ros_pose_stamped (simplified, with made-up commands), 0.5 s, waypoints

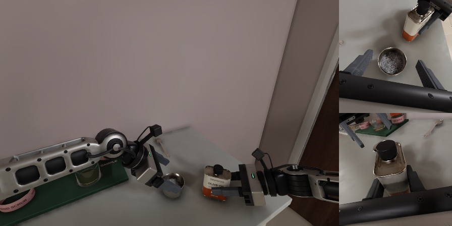R 438 -266 38, 51 79 -34, 84 -55 -1, 43. L 478 -127 78, 8 -70 -71, -100 -3 -8, 94. Base. Camera 129 -26 428, 89 -26 -38, -28 -96 0
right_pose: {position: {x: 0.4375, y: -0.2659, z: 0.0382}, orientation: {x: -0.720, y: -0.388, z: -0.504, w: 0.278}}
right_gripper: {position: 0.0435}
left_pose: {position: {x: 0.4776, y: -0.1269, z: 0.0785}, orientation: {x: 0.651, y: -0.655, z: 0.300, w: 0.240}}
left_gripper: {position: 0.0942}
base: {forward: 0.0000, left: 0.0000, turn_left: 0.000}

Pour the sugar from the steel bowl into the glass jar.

right_pose: {position: {x: 0.4376, y: -0.2657, z: 0.0372}, orientation: {x: -0.720, y: -0.388, z: -0.504, w: 0.278}}
right_gripper: {position: 0.0685}
left_pose: {position: {x: 0.4824, y: -0.1300, z: 0.0690}, orientation: {x: 0.680, y: -0.609, z: 0.306, w: 0.271}}
base: {forward: -0.0001, left: 0.0000, turn_left: 0.000}
